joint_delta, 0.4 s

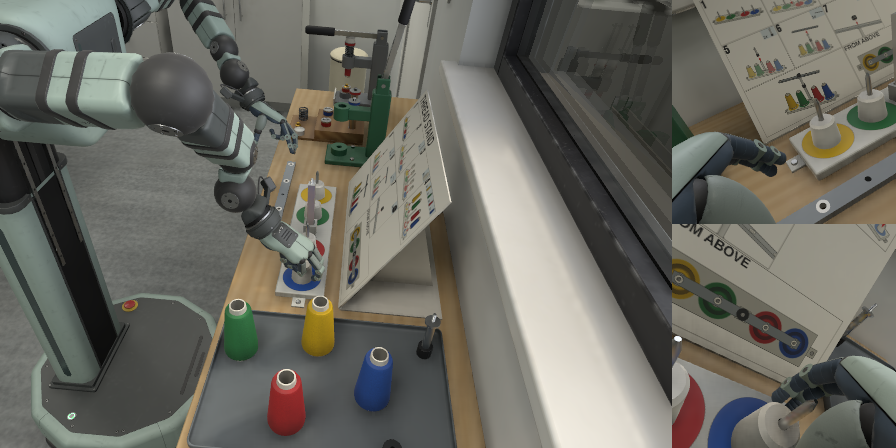R joints 104 18 41 112 51 44 28, 496 -139 798, 13 16 -98, 91 -40 6, 48, tips 12 9 105, 20 70 105, 5 70 106, -9 34 52. L joints 123 87 18 134 4 20 -65, 381 223 839, 6 -50 -86, -100 1 -7, 81, tips 13 11 103, 20 -89 104, 5 -89 105, -8 -34 56. Torso joints 714. Base. Camera 558 -787 1430, -1 78 -62, 100 6 7

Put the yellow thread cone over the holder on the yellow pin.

R497501499498498502498502t500500500i500501500m500500500r500500504 L483493507497488500498500t500500500i500500500m500500500r500500500 T505 B500500500
